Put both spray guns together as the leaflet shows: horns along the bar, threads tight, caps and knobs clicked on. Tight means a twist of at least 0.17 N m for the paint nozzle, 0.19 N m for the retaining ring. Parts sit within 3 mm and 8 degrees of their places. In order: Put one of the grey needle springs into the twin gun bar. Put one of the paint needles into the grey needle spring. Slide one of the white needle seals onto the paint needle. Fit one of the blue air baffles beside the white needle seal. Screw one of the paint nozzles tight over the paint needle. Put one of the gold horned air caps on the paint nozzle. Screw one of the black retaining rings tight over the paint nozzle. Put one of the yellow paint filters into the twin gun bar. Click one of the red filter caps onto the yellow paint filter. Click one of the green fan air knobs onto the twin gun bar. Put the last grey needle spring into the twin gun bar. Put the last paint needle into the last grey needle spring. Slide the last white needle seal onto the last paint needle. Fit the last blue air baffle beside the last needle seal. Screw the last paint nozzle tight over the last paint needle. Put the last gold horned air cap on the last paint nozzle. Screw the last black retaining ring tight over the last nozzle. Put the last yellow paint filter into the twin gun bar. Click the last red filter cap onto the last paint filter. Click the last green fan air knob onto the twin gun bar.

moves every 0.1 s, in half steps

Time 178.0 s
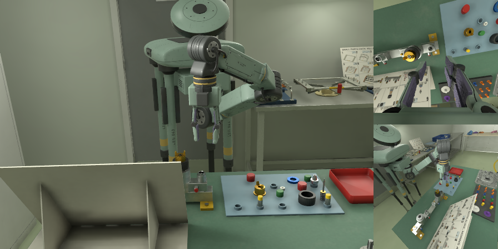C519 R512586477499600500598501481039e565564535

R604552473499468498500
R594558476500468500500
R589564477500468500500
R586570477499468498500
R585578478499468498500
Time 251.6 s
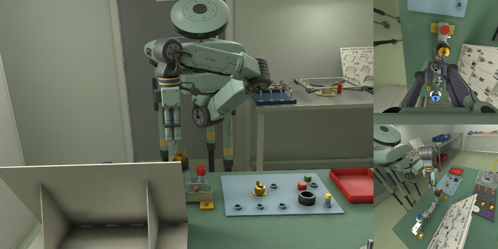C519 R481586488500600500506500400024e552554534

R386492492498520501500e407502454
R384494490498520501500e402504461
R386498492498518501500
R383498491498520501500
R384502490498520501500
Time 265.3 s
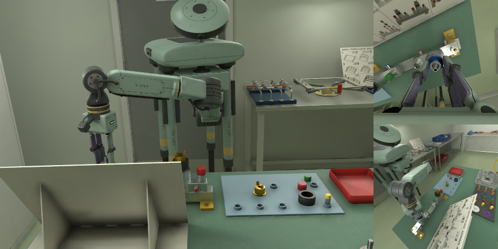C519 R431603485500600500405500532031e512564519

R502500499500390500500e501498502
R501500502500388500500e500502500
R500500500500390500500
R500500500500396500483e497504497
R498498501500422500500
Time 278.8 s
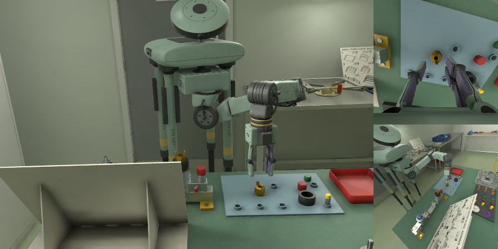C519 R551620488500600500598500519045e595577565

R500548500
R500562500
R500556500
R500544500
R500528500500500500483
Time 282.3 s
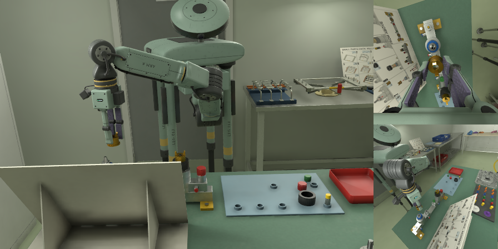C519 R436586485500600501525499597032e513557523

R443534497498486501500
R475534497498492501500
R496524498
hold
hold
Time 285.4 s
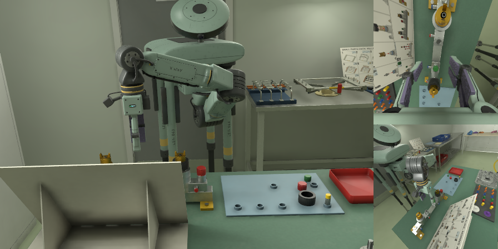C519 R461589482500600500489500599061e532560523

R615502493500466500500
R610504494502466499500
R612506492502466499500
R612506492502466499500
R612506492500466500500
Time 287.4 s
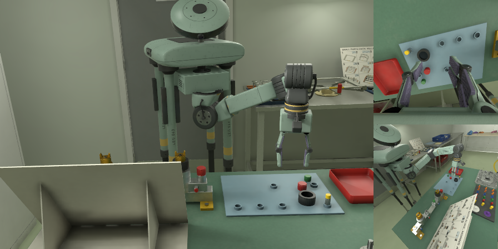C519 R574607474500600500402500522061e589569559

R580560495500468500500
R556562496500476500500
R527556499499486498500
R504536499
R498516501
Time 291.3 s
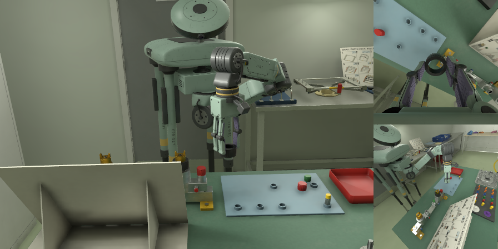C519 R521592478500600500415500447048e573560546

R390474506500472500500e443484458
R388476508500472500500e440492454
R387478509498472501500e435492455
R390480506500474503500e430488461
R388480508500474503500e425496458
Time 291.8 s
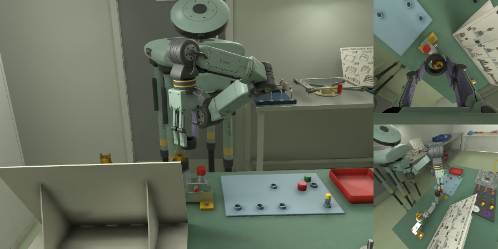C519 R492586480500600500431500428048e557557535

R387482509500472500500e419498460
R385484507500472500500
R385484507500472500500
R388488508498474501500e411490479
R385490507498474501500e406500478
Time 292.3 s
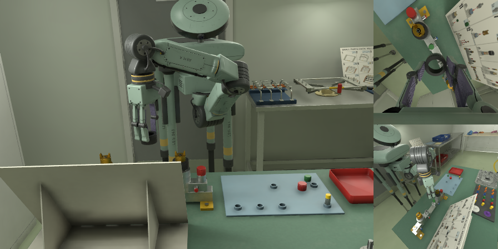C519 R463582482501600501450501413048e534554527

R384494509498472501500e400504481
R385498507498472501500e399504489
R393506507498474501500e404506495
R404516505498476501500
R437528504498484501500
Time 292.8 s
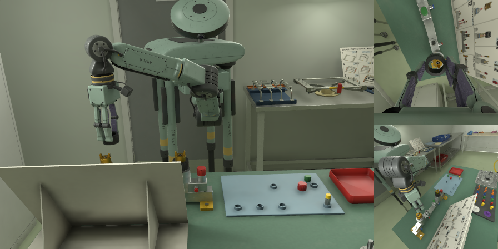C519 R435582484501600500472501404048e508556524

R470534501498492501500
R494524499
hold
hold
hold
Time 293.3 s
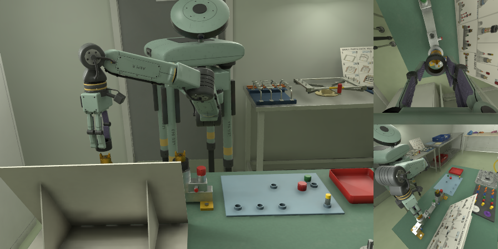C519 R431587485500600500475500403048e507557523

R502518499
R500536500
R500552500
R500552500
R500544500
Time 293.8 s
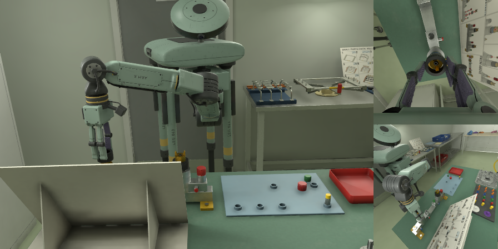C519 R431597485500600500475500403048e510561521

R502530499
R500520500
R500520500
R500520500
R500516500
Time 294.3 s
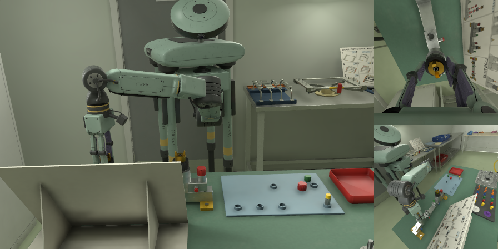C519 R431603485500600500475500403048e512563519

R500508500
hold
hold
R500502500500526500490
R500502500500556500500
R500502500500586500500
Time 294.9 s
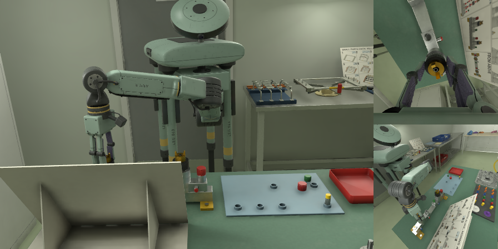C519 R431603485500600500458500409048e512564519

R500502500500606500500
R500502500500616500500
R500502500500618500500
R500502500500616500500
R500502500500618500500
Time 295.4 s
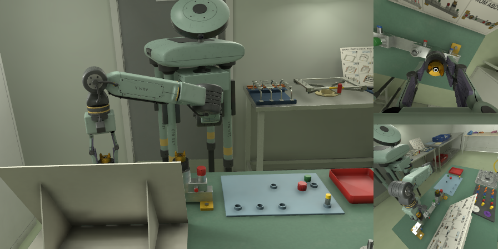C519 R431604485500600500401500484048e511569517

R500502500500618500500
R500502500500620500500
R500502500500618500500
R500502500500616500500
R500502500500618500500e497522493
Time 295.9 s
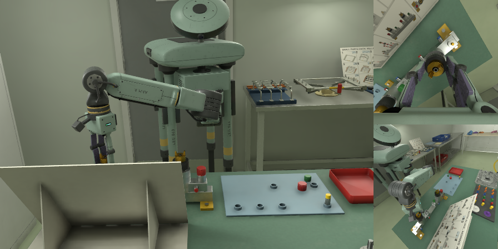C519 R431604485500600500436500576048e511573515

R500502500500620500500
R500502500500618500500e500498500
R502502499500616500500
R502502499500616500500
R502500499500616500500
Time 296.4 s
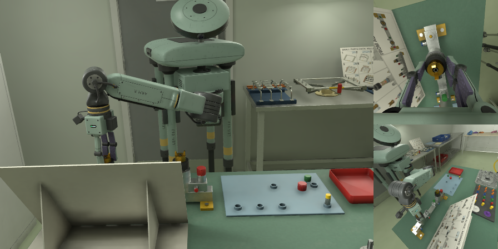C519 R431604485500600500533500594048e510575514

R500500500500618500500e503492503
R500500500500618500500
R502500499500618500500
R502500499500618500500e499506498
R502500499500616500500e503490503
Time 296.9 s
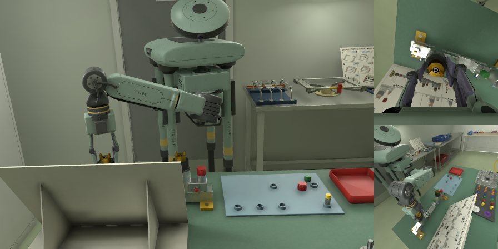C519 R431604485500600500598500518048e510575514

R500500500500616500500
R500500500500618500500
R500500500500612500500
R500500500500596500500
R500500500500568500510
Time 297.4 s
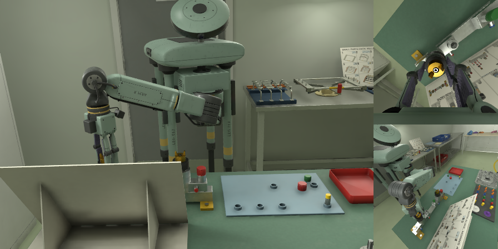C519 R431604485500600500571500430048e510576514

R500500500500526500508
R500500500500484500500
R500500500500438500500
R502500499500408500500
R500500500500392500500
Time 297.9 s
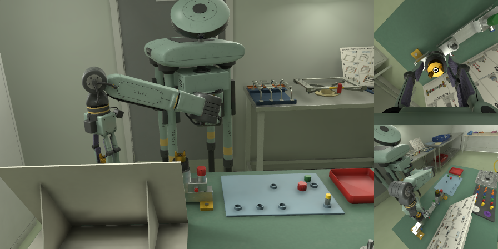C519 R431604485500600500585500448056e510575514

R500500500500388500500
R500500500500388500500
R500500500500392500500
R500500500500392500500
R500498500500388500500
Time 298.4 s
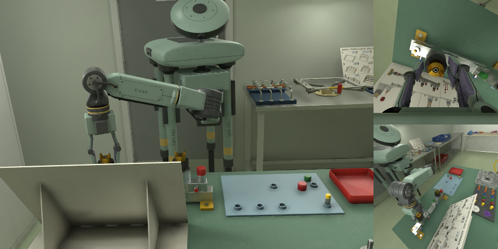C519 R431604485500600500591500541056e511571515

R500500500500388500500
R500500500498392501500
R500500500500392500500
R500500500500392500500
R500500500500388500500
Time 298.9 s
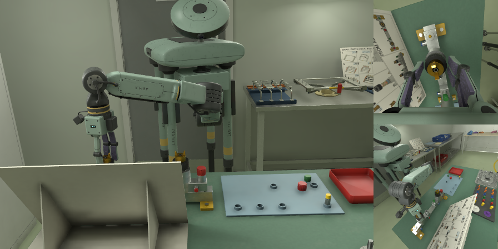C519 R431604485500600500517500599056e512567517

R500500500500390500500
R500500500500390500500e502490506
R500500500500390500500e501498502
R500500500500392500500
R500500500500392500500e501498502
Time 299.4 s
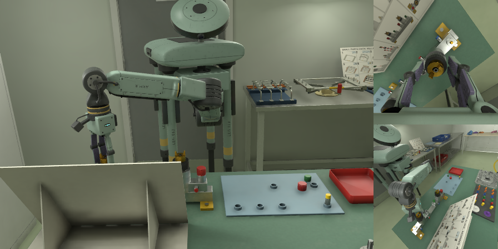C519 R431604485500600500427500569056e512564519

R500498500500390500500e502504499
R500500500500388500500
R500500500500390500500e499504498
R500500500500390500500
R500500500500392500500
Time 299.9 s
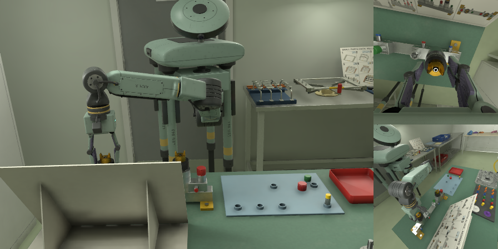C519 R431604485500600500402500478056e512564519

R502500499500396500483e497502497
R500500500500424500500
R500502500500452500500
R500500500500478500500
hold
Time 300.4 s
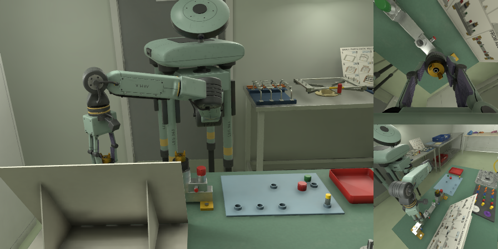C519 R431604484500600500431500427048e512564519

hold
hold
hold
R498498501500528500500
R498498501500558500500
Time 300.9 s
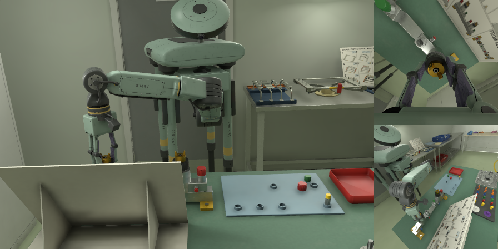C519 R431604484500600500427500431047e512564519

R498498501500586500500
R498498501500602500500
R498498501500612500500e498526488
R498498501500616500500
R500498500500618500500
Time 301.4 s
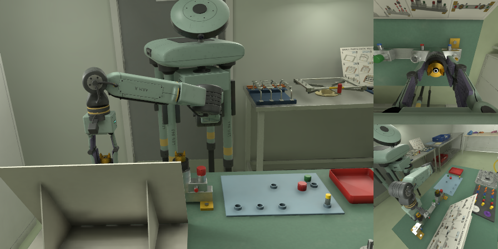C519 R431604484500600500401500512047e511569516

R501498502500616500500
R501498502500612500500
R501498502500614500500
R501498502500614500500
R501498502500616500500
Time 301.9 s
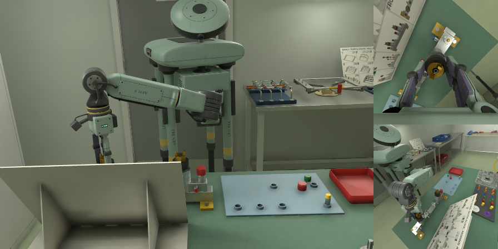C519 R431604484500600500458500591047e511573515

R503498500500616500500
R503498500500614500500e500498500
R503498500500614500500
R502500499499612498500
R502498499499616498500
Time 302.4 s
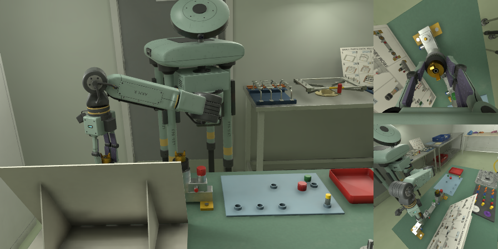C519 R431604485500600500555500583047e510575514

R502498499500616500500e501496502
R503498497500616500500e504486505
R503500497500616500500
R502500499498612501500
R500500497498614501500e500498500
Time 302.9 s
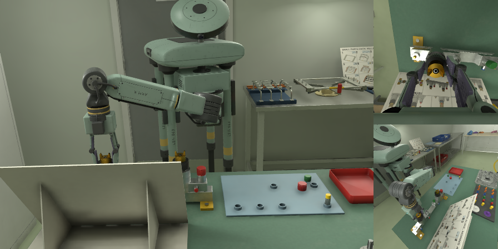C519 R431604485500600501600500497047e510575514

R500500497498614501500e503490503
R500500497498612501500
R500498497498594501500
R500498497498566501510
R500498497498524501508
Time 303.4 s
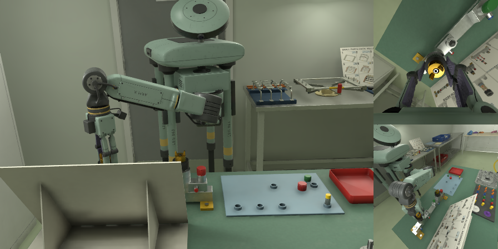C519 R431604485500600500563500422047e510575514

R499498498500482500500
R500500500500438500500
R500502500500408500500
R502500499500392500500
R500500500500392500500
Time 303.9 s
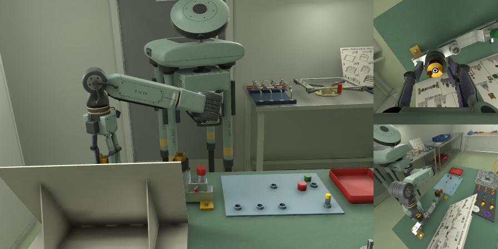C519 R431604485500600500594500465056e511573515

R498500501500388500500
R498500501500388500500
R500500500500390500500
R500500500500390500500
R500500500500390500500
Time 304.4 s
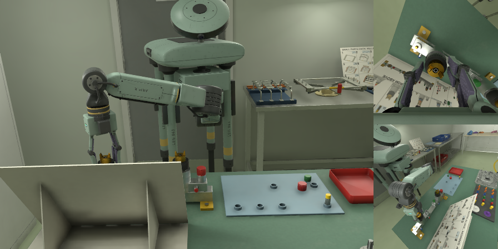C519 R431604485500600500581500559056e511569517

R500500500500390500500
R502500499498390501500
R500498500498390501500
R500500500500390500500
R500500500500388500500e498496501
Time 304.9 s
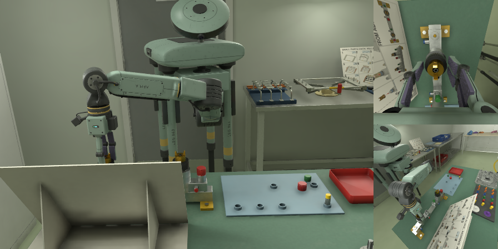C519 R431604485500600500498500600056e512564519

R500500500500388500500
R500500500500390500500e502502499
R500500500500388500500e502504499
R500500500500392500500
R500500500500392500500e501500502
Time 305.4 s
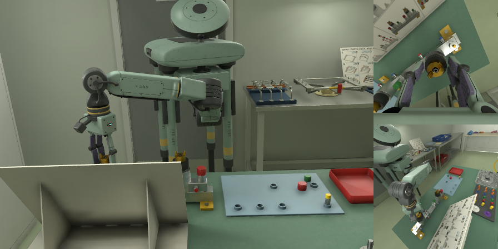C519 R431604485500600500415500553056e512564519

R500498500500390500500e500502500
R500500500500392500500
R500500500500390500500e500504497
R500500500500388500500
R500502500500396500483
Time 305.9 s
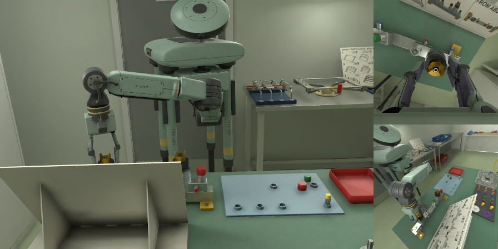C519 R431604485500600500409500459056e512564519

R502500499500424500500e501492504
R500498500500454500500e500506497
R500500500500480500500
R500502500500492500500
hold
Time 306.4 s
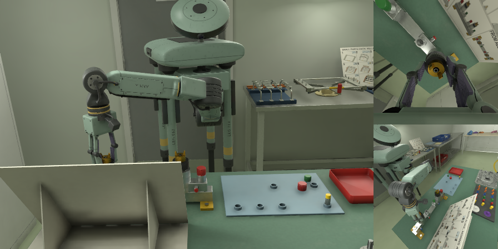C519 R431604485500600500432500427048e512564519

hold
hold
hold
R499502498500528500500
R499502498500558500500
R500502500500586500500
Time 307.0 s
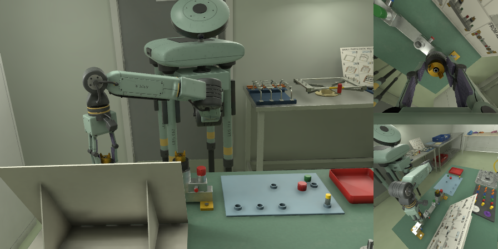C519 R431604485500600500419500441047e512565518

R500502500500604500500
R500502500500614500500
R500502500500614500500
R500502500500614500500
R500502500500614500500
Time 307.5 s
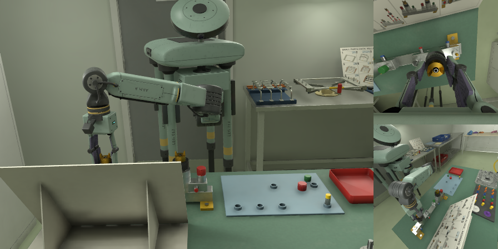C519 R431604485500600500406500533047e512569516

R500502500500614500500
R500502500500616500500
R500502500500614500500
R500502500500614500500
R500502500500614500500
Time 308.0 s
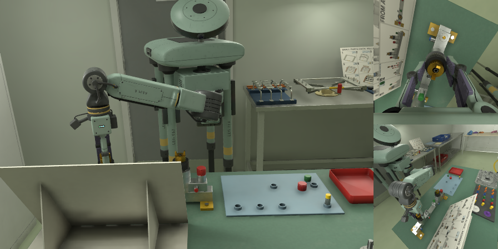C519 R431604485500600500479500598047e511574515

R500502500500612500500
R500502500500616500500e501498502
R502502499500616500500
R502502499500614500500
R502502499500614500500
